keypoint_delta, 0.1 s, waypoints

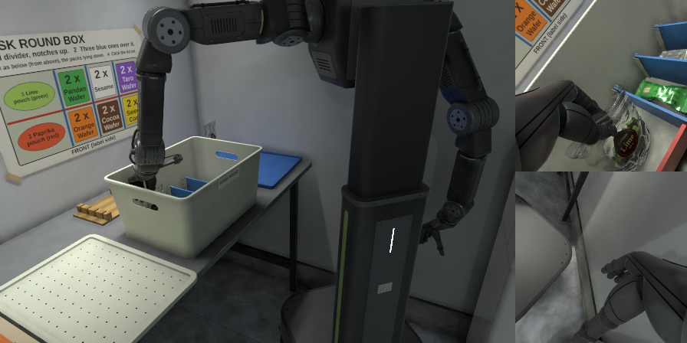R 571 745 989, 6 98 -20, -27 21 94, 81, tips 13 -10 103, 18 89 104, 3 90 105, -11 90 102, -24 88 86. L -333 478 908, 1 100 0, 63 0 -78, 0, tips 17 -30 105, 18 -43 106, 3 -42 105, -10 -41 102, -24 -43 92. Base. Camera 1317, -1 41 91, 100 3 0

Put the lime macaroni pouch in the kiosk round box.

R500500500501500499500500499t500500500i500500500m500500500r500500500l500500500 L500501499511499489491499511t494504499i500487500m500489500r500489500l500490500 B500500501
